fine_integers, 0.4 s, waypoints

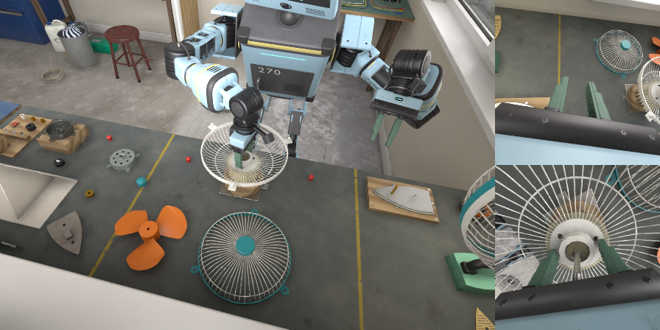R 575 -54 139, 0 0 -100, 97 -23 0, 66. L 564 316 296, 69 -15 -71, -21 -98 0, 30. Base. Camera 1164 59 797, -64 -11 -76, -21 98 4
57542,-5426,13890,-24632,-19434,-17,6587,56357,31581,29566,28109,-3019,11676,2972,0,0,0

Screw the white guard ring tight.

57499,-5409,13936,-13519,-28394,-67,6587,56345,31595,29573,28105,-3198,11659,2972,50,-9,1
